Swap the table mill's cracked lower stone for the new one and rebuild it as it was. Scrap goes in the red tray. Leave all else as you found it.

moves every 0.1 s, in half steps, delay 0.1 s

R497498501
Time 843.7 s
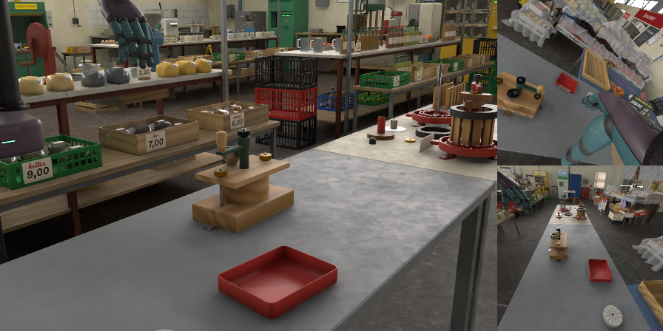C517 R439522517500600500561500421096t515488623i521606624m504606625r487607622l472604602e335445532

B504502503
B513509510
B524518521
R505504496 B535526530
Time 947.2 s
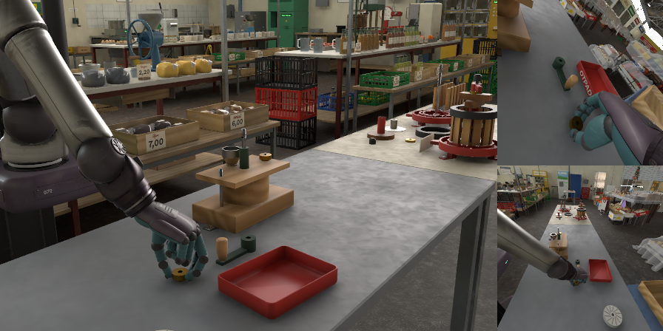C517 R467608449500600499600500499022t516529624i524567625m507565625r490543556l478542551e391488473

R499500502t500510497
hold
Rt500508498i499495499m500497499
R499498502t501503500i500499500m500499500
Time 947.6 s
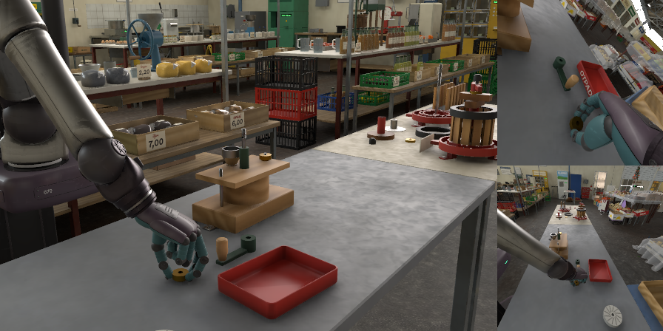C517 R467608449500600499600500499022t515529624i524567625m507565625r490543556l478542551e391488473

R499494502t501499500i500501500m500501500
R499482502t501497500i500503500m500503500
R499466502500502500500t500495500i500505500m500505500
R503434511500508500500t500490500i500509500m500510500r500498504l500498504
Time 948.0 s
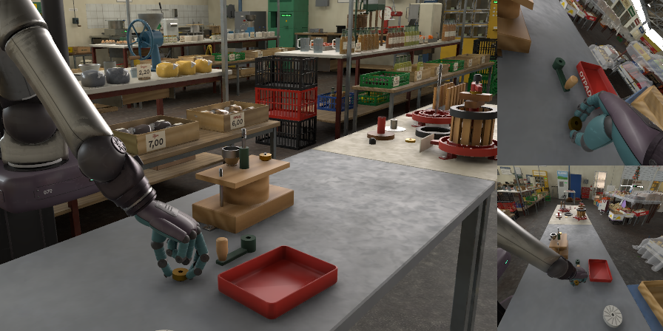C517 R467607449500600499600500499025t516527624i524568626m507566625r490543556l478542551e391488474

R509402524500518500500i500506500m500508500r500499503l500499503e511436602
R519380546500532500500t499495500r500498507l501498506
R525376564500546500500r500499504l501499504
R526396566500550500500r500500504l501499504
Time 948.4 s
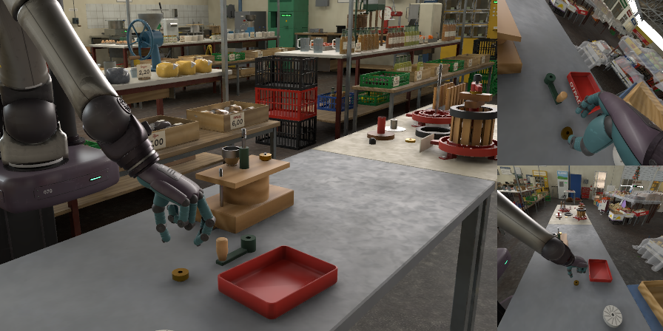C517 R469593453499600499599500489043t516518625i524576626m507575625r490542560l478540555e392478489

R524418561500546500500r500500502
R522434553500542500500r500500502l500500502
R520442552503540499500
R522446553501540498500r500499501
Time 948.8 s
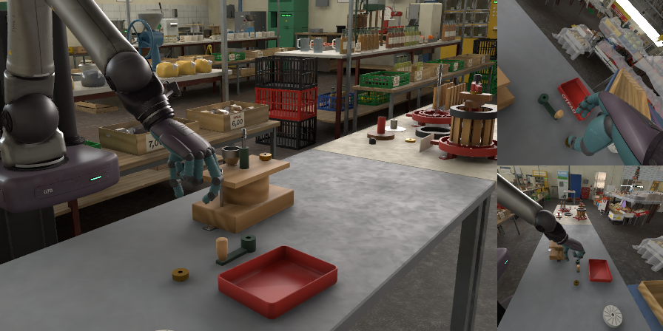C517 R474576465498600499591501459043t515517625i524576626m507576625r490541565l479539559e393470514

R521450554501540498500r500499501
R522454553500540500500
R520454552500540500500e482496534
R524452558500546500500
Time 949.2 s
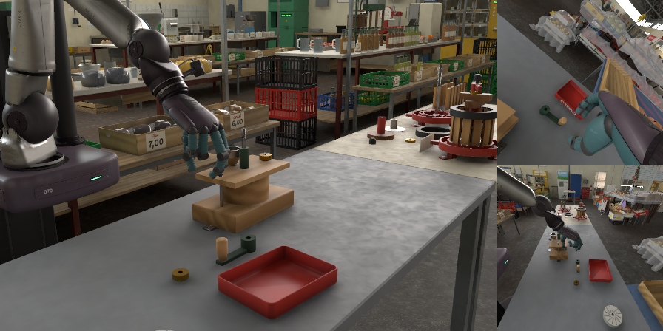C517 R478567474499600500579501439043t515517625i524576626m507576625r490540566l478539560e390468526

R527446567500554500500
R533442578498562499500
R539440595498574499500
R546438611498588499500
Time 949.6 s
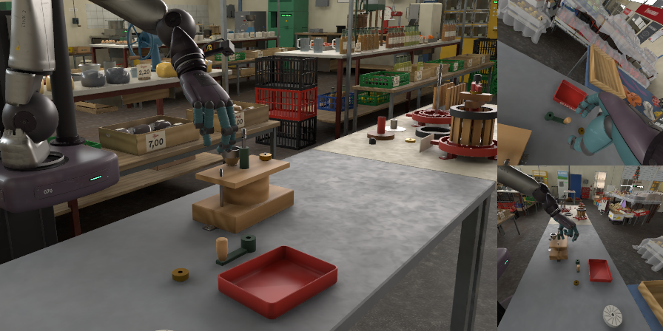C517 R483558486499600500555501416043t515517625i524576626m507576625r490540566l478539560e389468530

R553440627500598500500
R556448636501604498500e615542573
R557466643503606499500e632560583
R556482645502608501500
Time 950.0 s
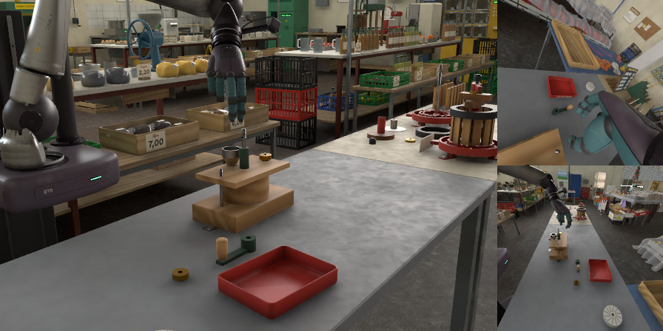C517 R493547508500600500498500400043t515517625i524576626m507576625r490540566l478539560e402471539

R555510642502606501500
R554538637502602501500
R547576616502590501500
R537606594503572502500
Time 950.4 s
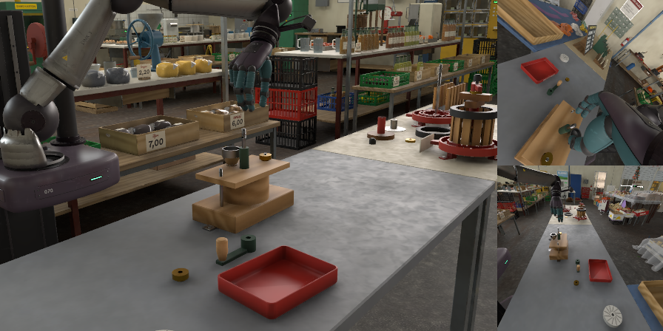C517 R502548530501600499445500417043t515517625i524576626m507576625r490540566l478539560e426487552

R523622563504550500500
R514622536504530500500
R505604515503518499500
R501582505503510499500
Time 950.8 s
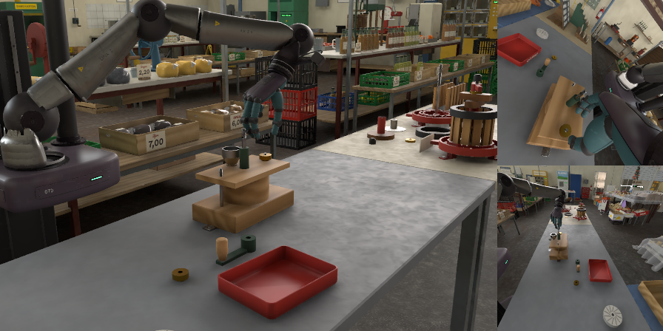C517 R507570544500600499418499442043t515517625i524576626m507576625r490540566l478539560e441503557

R499558502503508499500
R497540501503506499500
R496524500
hold
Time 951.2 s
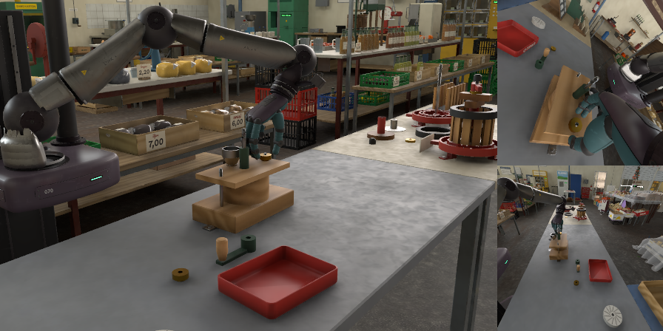C517 R507580544500600500416500446043t515517625i524576626m507576625r490540566l478539560e444507557

R498502499
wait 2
Rt500504500i500496500m500496500
Rt500506500i500495500m500495500
Ri500495500m500495500
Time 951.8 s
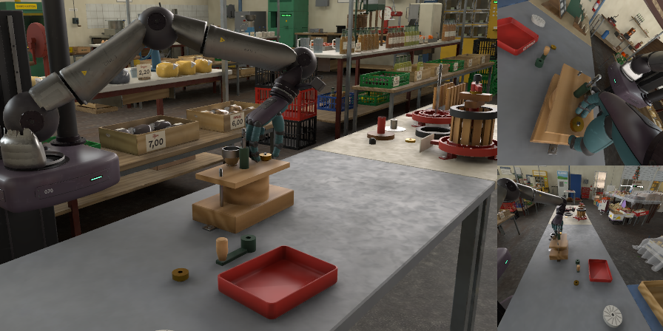C517 R508581544500600501416500446042t515518625i524575626m507575625r490540566l478539560e444508557

Rt500505500i500494500m500495500
Rt500505500i500494500m500495500
Rt500505500i500494500m500495500
Rt500505500i500494500m500495500
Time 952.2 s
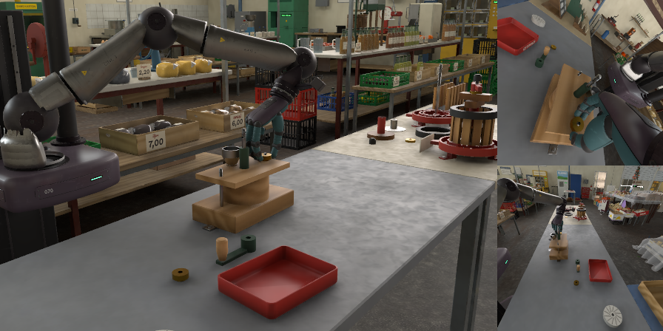C517 R508581544500600501416500446028t515525625i524568626m507568625r490540566l478539560e444508557

Rt500505500i500500499m500500499
Rt501509497i499495498m500496498l501500499
Rt502519494i498490497m499491496r500500497l501500497
Rt503527489i498484495m499485494
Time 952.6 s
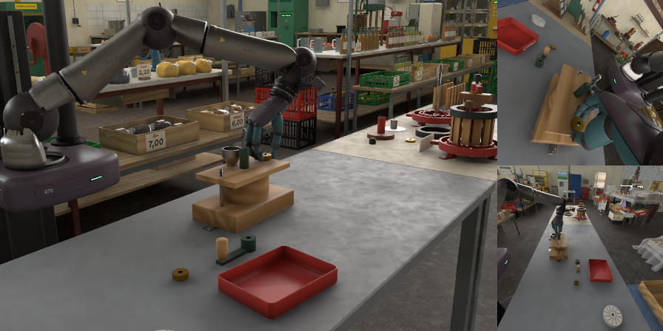C517 R508581544500600501416500446023t515529624i524566625m507567625r490540565l479539559e444508557

R496498500500482500500r500500497l501500497
R496496500500458500500t503527490r500500497l501500497
R496496500500420500500t502526490
R497496501498388499500r500500497l500500498
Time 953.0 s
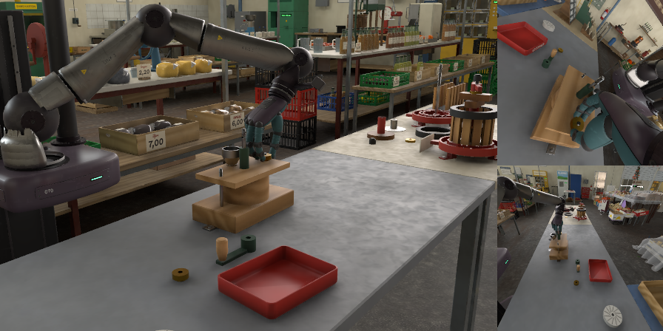C517 R508581544500600501425500434020t516529624i524564625m506565625r490540561l479539555e443506559

R497496501498368499500r500501497l500500498
R497496501498360499500
R498496499500358500500r500501498l500501498
R498496499500356500500
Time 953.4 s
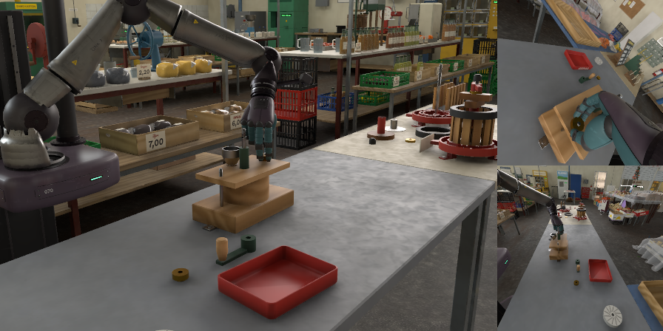C517 R508581544499600500494500400020t516529624i524564625m506565625r490541558l479539553e429493562

R498496499500356500500
R497496501501358498500t501527490m500487495r499501499l500501499
R496496500501370498500
R496496500501384498500
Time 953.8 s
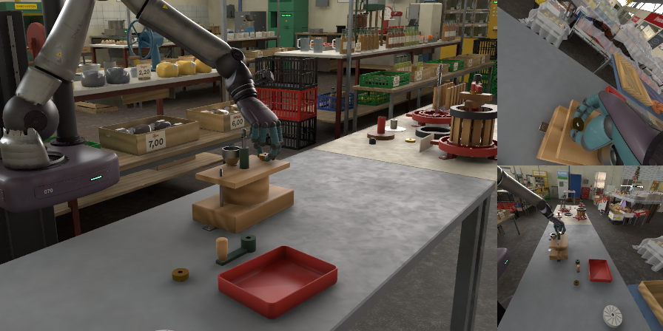C517 R507581544498600500573501432020t516529624i524563625m506565625r490541557l478541551e415480552

R497498501501396498500i497487496r500502499l500501500
R498498499501408498500
R497498498501418498500
R498498499501424498500e513504389
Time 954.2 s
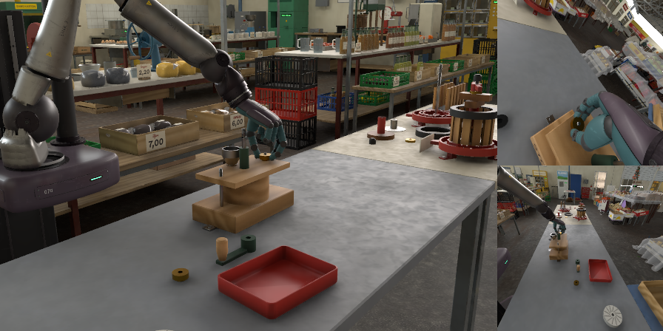C517 R507581544499600499599501488020t516529624i524564625m506565625r490543556l478542551e411474536

R498498499503424499500e517514382
R498498499502422501500
R498498499502418501500e527542358
R498498499503416499500
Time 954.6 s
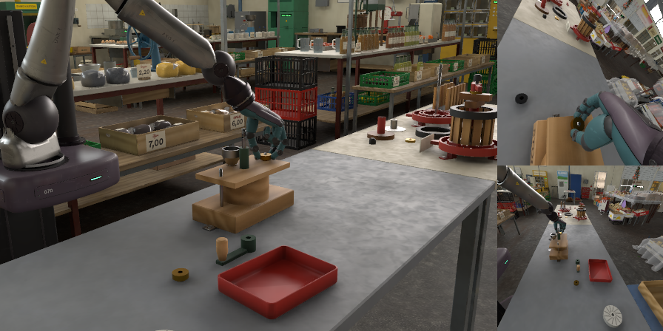C517 R507581544499600498594501535020t515529624i524564625m506565625r490543556l478542551e413476517

R498498499504402500500
R498496499503382502500e560608356
R498496499503366502500
R500496500503358502500
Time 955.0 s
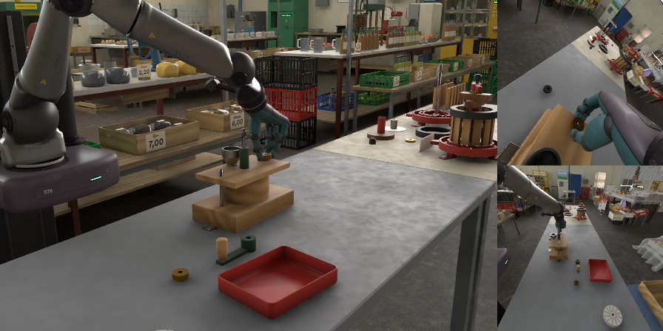C517 R507581544500600498555502583020t515529624i524563625m506565625r490543556l478542551e420489491

R498496499504356500500
R498496499502356501500
R498498499502356501500
R500498500499358502500
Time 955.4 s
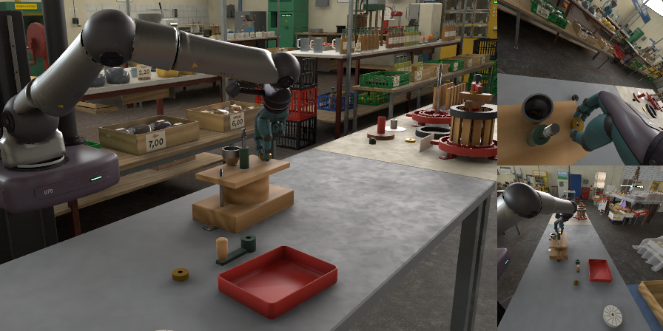C517 R507581544502600499471501596020t516529624i524563625m506565625r490543556l478542551e436510483

R498498499501374503500t499527490
R497498501498400503500
R497496501498436503500
hold
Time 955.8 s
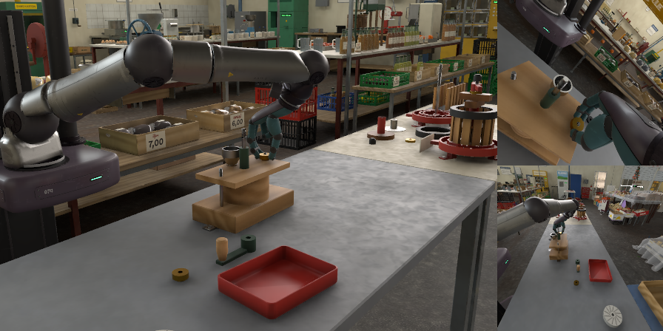C517 R507581544501600501415501553020t516529624i524564625m506565625r490543556l478542551e451521497

hold
hold
hold
Rt499518494i499491497m500492497
R497496501500504500500t500504499i500498499m500498499
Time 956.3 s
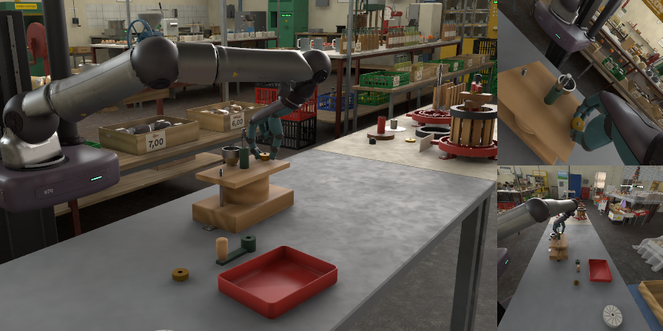C517 R507581544500600500411500546020t516529624i524564625m506565625r490543556l478542551e453522501

R497496501500524500500t500499500i500502500m500501500
R497496501500550500500t500497500i499504500m500503500
R497496501500588500500t500494500i499506500m500506500r500499501l500500501
R498496499500618500500t499492500i499508500m500508500r500498503l501498503
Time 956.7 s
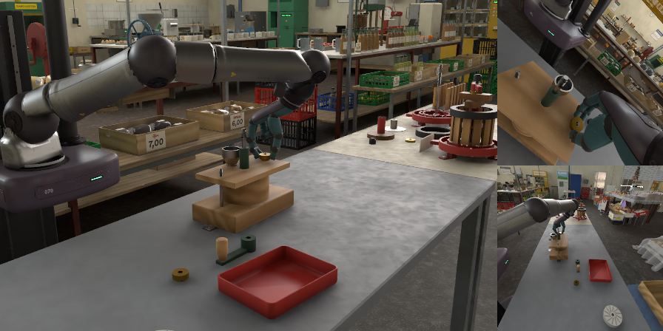C517 R507581544500600500415500553024t516527625i524566625m507567625r490543556l478542551e451521498

R497498498500636500500t499495500i500506500m500505500r500497504l500499503
R497498498500642500500i500503500r500499506l501498505e400420426
R497498498501644498500r500499504l500500503
R497500498503644499500i500499500l500500503
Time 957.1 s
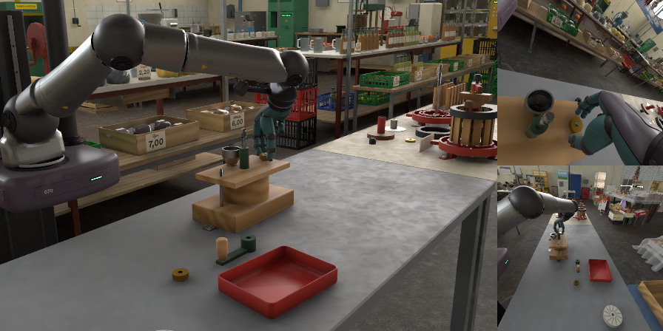C517 R508580545500600498479502598039t515520624i523574625m507574625r490540561l478540555e438510485

R497500498501644498500t500501500r500500502l500500502
R497502498501640498500r500500502
R497500498501624498500r500500502l501500501
R497498498501606498500r500500502l501500501
